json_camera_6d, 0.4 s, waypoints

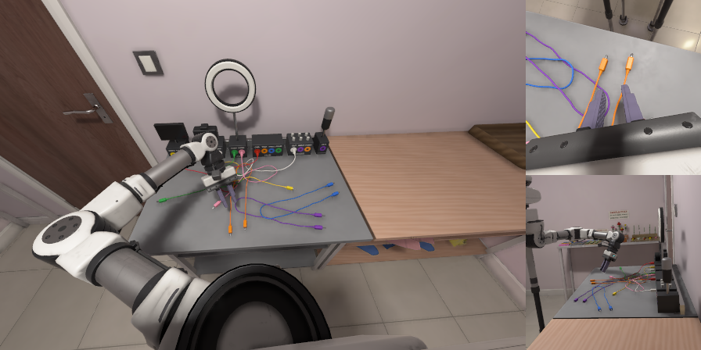R -121 98 639, 29 90 33, -83 41 -37, 26. Base. Camera 1415, 0 -67 -74
{"arm": {"position": [-0.121, 0.098, 0.639], "rotation": [0.472, 0.168, -0.866, -0.832, 0.410, -0.374], "gripper": 0.026}, "base": [0.000, 0.000, 0.000]}

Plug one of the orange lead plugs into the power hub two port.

{"arm": {"position": [-0.122, 0.151, 0.627], "rotation": [0.097, 0.266, -0.959, -0.993, 0.085, -0.076], "gripper": 0.026}, "base": [0.000, 0.000, 0.000]}
